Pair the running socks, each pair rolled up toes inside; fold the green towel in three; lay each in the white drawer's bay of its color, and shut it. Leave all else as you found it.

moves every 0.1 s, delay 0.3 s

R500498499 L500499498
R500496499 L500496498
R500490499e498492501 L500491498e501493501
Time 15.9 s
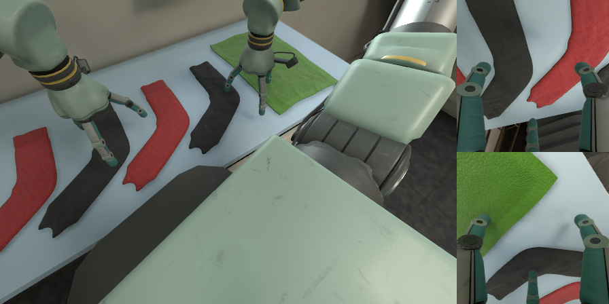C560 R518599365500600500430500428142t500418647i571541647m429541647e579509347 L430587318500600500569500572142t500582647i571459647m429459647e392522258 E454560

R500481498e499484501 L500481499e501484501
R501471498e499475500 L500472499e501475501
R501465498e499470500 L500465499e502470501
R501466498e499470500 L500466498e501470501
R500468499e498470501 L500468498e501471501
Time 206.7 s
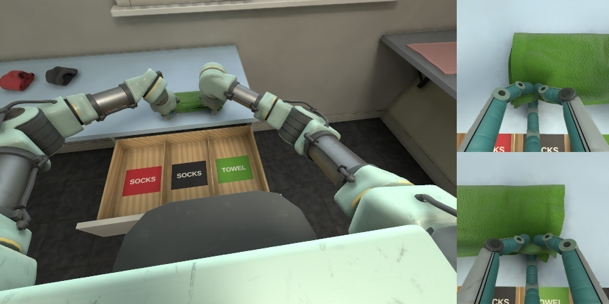C556 R484629400492585552592527471010t500485645i510504643m487505645e546586329 L440629393492585552579474555004t500509645i508499645m488493646e400567308 E492556

R501468496 L501469495
R501477496i492497496m511496495e497493503 L501477497
Rt500507497
hold
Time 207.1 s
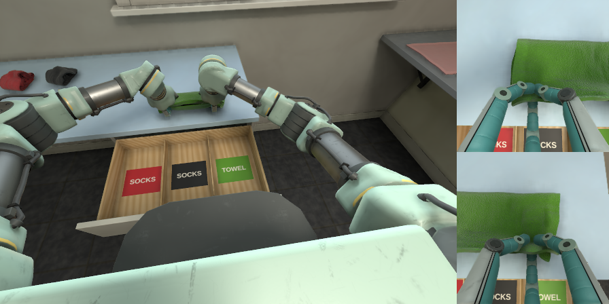C556 R484622399492585552592527471010t500486646i510504644m487505645e547583330 L440622392492585552579474555003t500509645i507501644m489493646e398563308 E492556

hold
R501498499
hold
R501496499 L501496498
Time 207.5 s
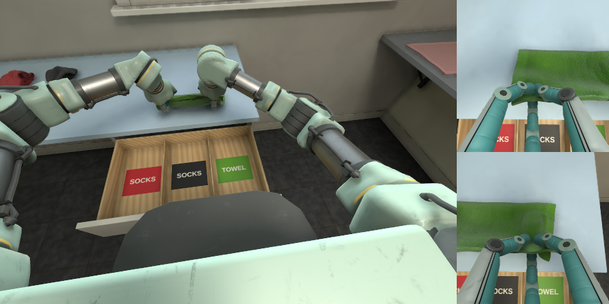C556 R484617398492585552592527471010t500486646i510504644m487505645e547581331 L440617392492585552579474555003t500509645i507501644m489493646e398560308 E492556

R501485497499501500500 L500485498499501500500
R502472495498502501500 L500472499498503499500
R502456487496507501500 L500456498496507498500
R504447478494511502500 L501446496494512497500
R507448467492517503500 L505448494493517496500
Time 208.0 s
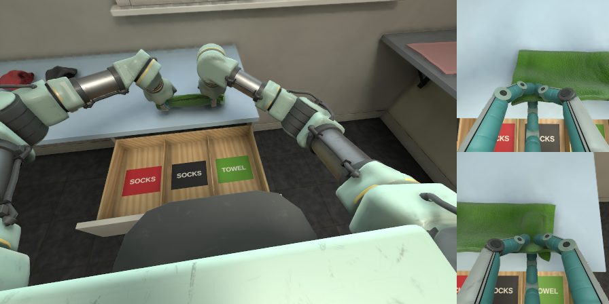C556 R484615398492585552592526470010t500486646i510504644m487505645e547581331 L440615391492585552579474555003t500509645i507501644m489493646e397559308 E492556

R512457459492520503500 L511457491492521496500
R517469453492523503500t500509496i489496495m513494494 L518469489493523497500
R521477450493524503500t500511494i487495493m516493491 L525478488493525498500
R524484448494525503500t500512494i485493492m518491490 L530483487494525498500
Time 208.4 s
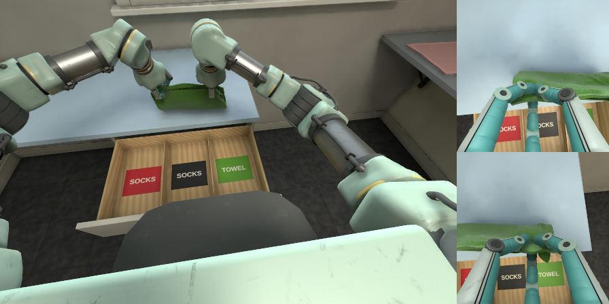C556 R485601392496588547587526458010t500486646i510504644m487506646e547574333 L440601391501588547585474547003t500509645i507501644m488493646e396550308 E492556

R526488447495525503500t500514493i483492490m520490488 L534488486494526499500
R527493447496526503500t500515492i482491488m522489486 L537492485495526499500
R528497446496526503500t500516491i481491487m523488485 L540496485496526500500i481507487
R530502445496526503500 L545500483496526500500
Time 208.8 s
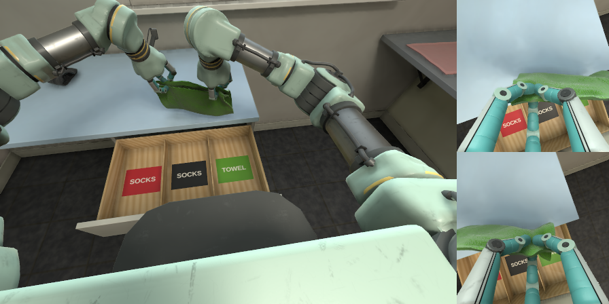C556 R491594377503591541573526437008t500488645i509503644m487506646e552565335 L448595387514591539593475526003t500509645i507500643m488494646e396545308 E492556

R532505445496526503500m523487485 L550504482497526500500
R534508445497526502500e523473498 L554507480497526500500
R535510446497526502500e521476496 L558510479497526501500e532509516
R535512446498526502500e519480496 L560511478497526501500e536509516
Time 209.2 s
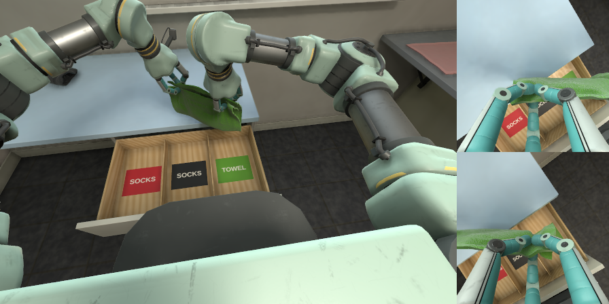C556 R499594361510592537553526419006t500489645i508501643m488507646e561552337 L460594382524593529597475501003t500508645i506500643m487494646e400544311 E492556

R535515448498527502500 L562514478498526501500
R534516450498527502500 L562516478498526501500
R531517453499527502500i480494488 L562517478498526501500
R528521456499526502500 L561521479498526501500
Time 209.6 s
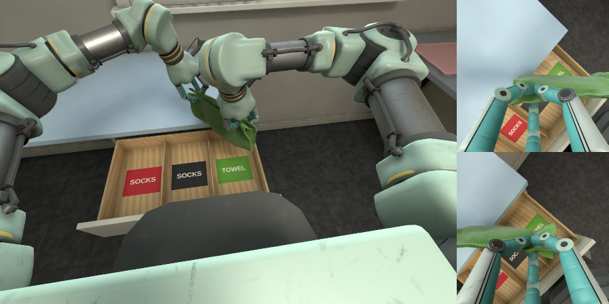C556 R509597345517594531529526408006t500489645i509500643m489507646e568543336 L477597376529594518594476475003t500508645i506500643m487494646e408545315 E492556

R524524460499526501500 L559524481499526501500
R516529468499526501500 L552528487499526500500
R508535475499526500500m521485485e494521504 L545535492500526500500
R499546484499525500500 L535545497500524500500m526512483
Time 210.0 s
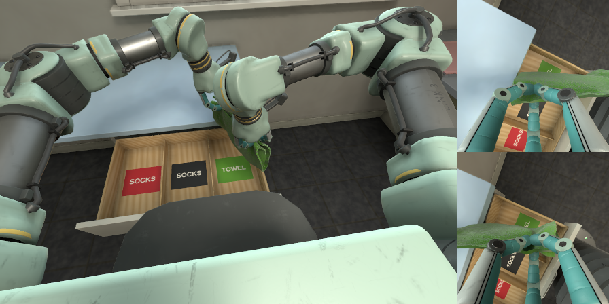C556 R518603331522594525502525403005t500489645i508497643m490508645e572538335 L496603370532594508584476451003t500508645i506499643m487495646e421548319 E492556

R493555490499522500500 L527555500500522500500
R492564495500516500500 L517563501500516500500
R493568496500510500500e493565497 L509568501500511500500
R496570497500505500500 L503569500
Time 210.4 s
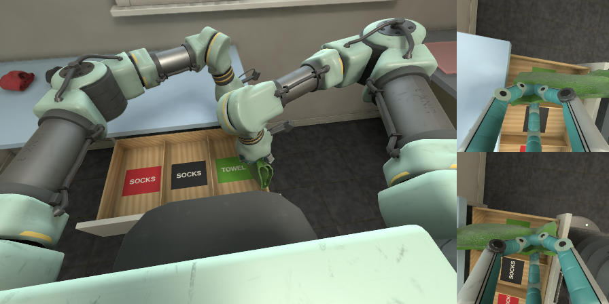C556 R521614324527595517476524406005t500489645i508497642m491509645e570542335 L510614367532595498568476431003t500508645i505499643m486495647e435553322 E492556

R495570497 L497569498
R485567496 L486565496
R473562494 L473561495
R461556493 L460556493
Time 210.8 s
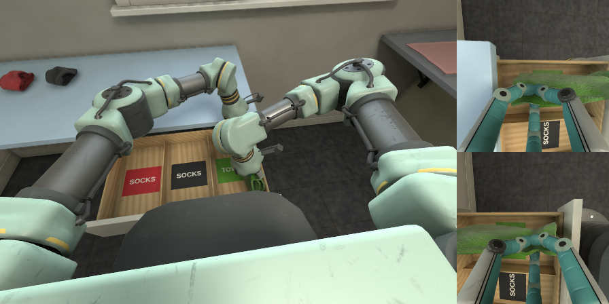C556 R519635323529595514465524410005t500489645i508497642m491509645e566559335 L513635367532595494559475423003t500508645i505499643m486496647e446565321 E492556

R454551492e458551484 L453550492
R457542492e462543484 L456541492
R465532493 L465530494
R477519495 L478518496501500500500
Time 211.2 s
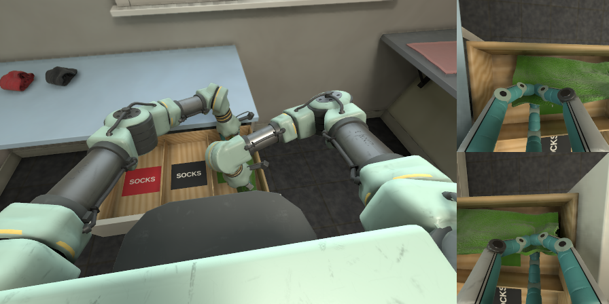C556 R512654322530595513464524410005t500490645i508497642m491509645e560577332 L506654366532595494559475423003t500508645i505499643m486496647e445576318 E492556

hold
hold
hold
hold
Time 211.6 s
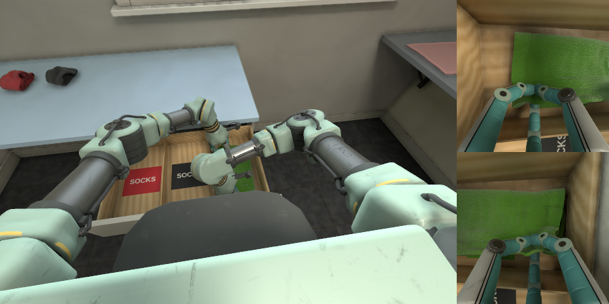C556 R502664320530594514464524410005t500489645i508497642m491509645e551588328 L496664365532595494559475423003t500508645i505499643m486496647e438583315 E492556

hold
Rt500513493i485496491m518486487 L499497499t500487492i485506489m524510485
R498498498t500505497i494501497m509491494 L498497499t500494496i494501496m515505492
R496496498t500488501i512510503m491501500 L496495498t500511501i511491502m498495499
R494493498t500492502i509510504m493500501 L495492498t500508502i509493504m500496500
R492488499t500484502i518516504m485504501 L493487498t500517502i518487504m492491500
